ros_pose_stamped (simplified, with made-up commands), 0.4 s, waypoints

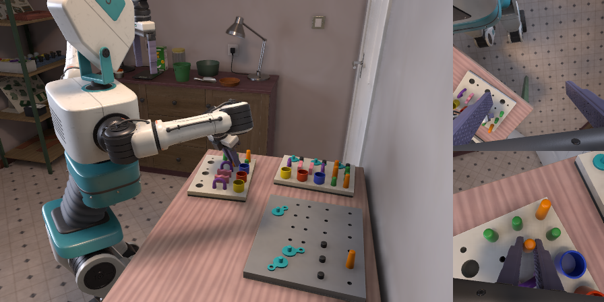R 550 -36 841, 45 9 -89, 19 -98 0, 19. L 309 209 1214, 0 0 -100, 0 100 0, 128. Camera -212 -1112 1555, 50 74 -45, 83 -56 0
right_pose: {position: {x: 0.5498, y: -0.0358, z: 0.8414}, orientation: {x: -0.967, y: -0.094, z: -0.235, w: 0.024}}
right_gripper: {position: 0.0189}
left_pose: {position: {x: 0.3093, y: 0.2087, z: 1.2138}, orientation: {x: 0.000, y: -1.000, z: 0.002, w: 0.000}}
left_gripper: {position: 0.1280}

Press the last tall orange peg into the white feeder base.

right_pose: {position: {x: 0.5486, y: -0.0367, z: 0.8433}, orientation: {x: -0.968, y: -0.094, z: -0.232, w: 0.022}}
right_gripper: {position: 0.0309}
left_pose: {position: {x: 0.3087, y: 0.2085, z: 1.2136}, orientation: {x: 0.004, y: -1.000, z: 0.001, w: 0.000}}
